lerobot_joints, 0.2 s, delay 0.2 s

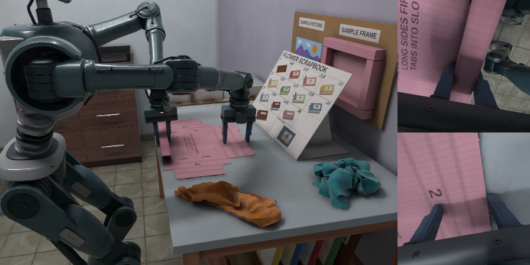R joints 87 5 -108 47 -76 76 -45, 579 -58 15, -5 2 -100, 100 -8 -5, 72. L joints 109 9 -128 116 -88 51 6, 334 28 13, 2 -1 -100, -100 7 -2, 29. Torso joints 346. Base. Camera 204 -1023 503, 22 89 -41, 97 -25 -2
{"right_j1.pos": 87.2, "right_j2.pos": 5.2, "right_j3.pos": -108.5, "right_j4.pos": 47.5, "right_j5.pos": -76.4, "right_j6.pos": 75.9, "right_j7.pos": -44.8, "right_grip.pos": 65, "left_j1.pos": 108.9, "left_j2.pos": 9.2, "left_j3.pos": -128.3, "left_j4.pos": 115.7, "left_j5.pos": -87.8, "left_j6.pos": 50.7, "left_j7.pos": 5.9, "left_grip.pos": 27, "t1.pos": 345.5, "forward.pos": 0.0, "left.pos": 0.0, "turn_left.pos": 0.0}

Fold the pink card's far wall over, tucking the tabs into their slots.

{"right_j1.pos": 90.6, "right_j2.pos": 5.7, "right_j3.pos": -106.5, "right_j4.pos": 48.2, "right_j5.pos": -73.2, "right_j6.pos": 82.5, "right_j7.pos": -44.9, "right_grip.pos": 64, "left_j1.pos": 107.3, "left_j2.pos": 8.7, "left_j3.pos": -129.3, "left_j4.pos": 114.4, "left_j5.pos": -88.2, "left_j6.pos": 50.1, "left_j7.pos": 5.9, "left_grip.pos": 22, "t1.pos": 344.4, "forward.pos": -0.1, "left.pos": -0.2, "turn_left.pos": 0.0}
